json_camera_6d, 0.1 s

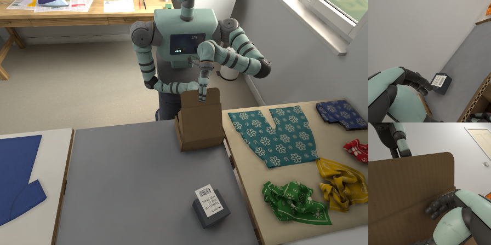R 87 -68 978, 57 68 -46, -72 14 -68, 50, tips 13 8 104, 18 70 105, 4 71 105. L 77 -123 886, -7 78 62, 2 -62 78, 57, tips 12 -4 104, 17 -74 105, 4 -74 105. Base. Camera 1704, 6 -59 -80
{"right": {"position": [0.087, -0.068, 0.978], "rotation": [0.402, -0.717, -0.569, -0.717, 0.139, -0.683], "gripper": 0.050, "thumb": [0.013, 0.008, 0.104], "index": [0.018, 0.070, 0.105], "middle": [0.004, 0.071, 0.105]}, "left": {"position": [0.077, -0.123, 0.886], "rotation": [-0.997, -0.067, -0.031, 0.018, -0.621, 0.783], "gripper": 0.057, "thumb": [0.012, -0.004, 0.104], "index": [0.017, -0.074, 0.105], "middle": [0.004, -0.074, 0.105]}, "base": [0.000, 0.000, 0.000]}

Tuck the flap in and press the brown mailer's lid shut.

{"right": {"position": [0.087, -0.067, 0.976], "rotation": [0.403, -0.716, -0.570, -0.717, 0.140, -0.683], "gripper": 0.050, "thumb": [0.013, 0.008, 0.104], "index": [0.018, 0.070, 0.105], "middle": [0.004, 0.071, 0.105]}, "left": {"position": [0.077, -0.123, 0.886], "rotation": [-0.997, -0.067, -0.030, 0.018, -0.622, 0.783], "gripper": 0.058, "thumb": [0.012, -0.004, 0.104], "index": [0.017, -0.074, 0.105], "middle": [0.004, -0.073, 0.105]}, "base": [0.000, 0.000, 0.000]}
